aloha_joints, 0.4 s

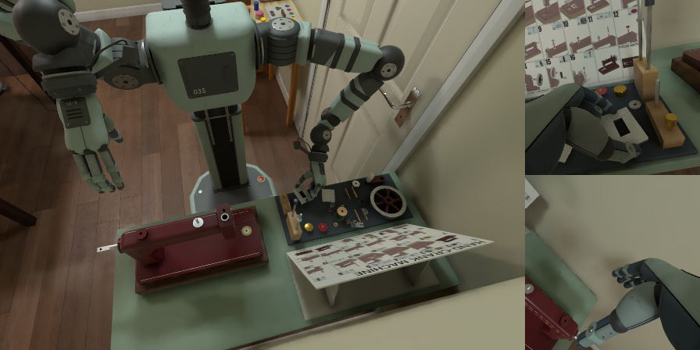R joints 161 38 65 111 78 -24 -21, 438 -184 478, 0 0 -100, 100 0 0, 81, tips 13 -10 103, 18 89 104, 3 90 105, -11 90 102. L joints 89 67 12 127 -51 26 -67, 366 231 47, 23 -60 -77, -96 -28 -7, 35, tips 13 -5 105, 13 -67 106, 5 -38 53, -8 -35 48. Torso joints 782. Base. Camera 750 -7 849, -52 13 -85, 24 97 0
[1.557, 1.173, 0.202, 2.208, -0.892, 0.446, -1.163, 0.43, 0.013, -0.005, 0.105, 0.013, -0.067, 0.106, 0.005, -0.038, 0.053, -0.008, -0.035, 0.048, 2.813, 0.662, 1.128, 1.931, 1.355, -0.411, -0.362, 1.00, 0.013, -0.010, 0.103, 0.018, 0.089, 0.104, 0.003, 0.090, 0.105, -0.011, 0.090, 0.102, 0.782, 0.000, 0.000, 0.000]

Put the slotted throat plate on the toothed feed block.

[1.909, 1.230, 0.082, 2.437, -0.675, 0.552, -1.158, 0.24, 0.013, -0.016, 0.105, 0.014, -0.055, 0.104, 0.005, -0.038, 0.053, -0.008, -0.036, 0.047, 2.810, 0.662, 1.126, 1.928, 1.353, -0.409, -0.364, 1.00, 0.013, -0.010, 0.103, 0.018, 0.089, 0.104, 0.003, 0.090, 0.105, -0.011, 0.090, 0.102, 0.782, 0.000, 0.000, 0.000]
